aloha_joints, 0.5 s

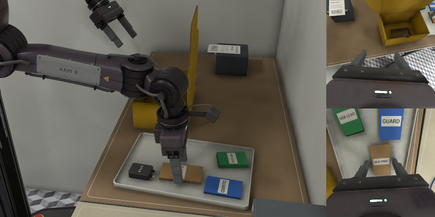R joints -5 -5 9 89 18 -75 -13, 435 -286 24, 12 -3 -99, -26 -97 0, 69. L joints -44 -4 25 129 -56 -34 8, 321 212 158, 58 -33 -74, -50 -87 0, 83. Torso joints 945. Base. Camera 336 -977 593, 7 86 -51, 100 -9 -1
[-0.763, -0.063, 0.428, 2.246, -0.975, -0.602, 0.139, 0.75, -0.083, -0.082, 0.157, 1.547, 0.318, -1.312, -0.220, 0.62, 0.945, 0.000, 0.000, 0.000]

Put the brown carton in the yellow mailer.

[-0.763, -0.063, 0.428, 2.246, -0.975, -0.602, 0.139, 0.75, -0.081, -0.084, 0.163, 1.535, 0.313, -1.302, -0.220, 0.60, 0.945, 0.000, 0.000, 0.000]
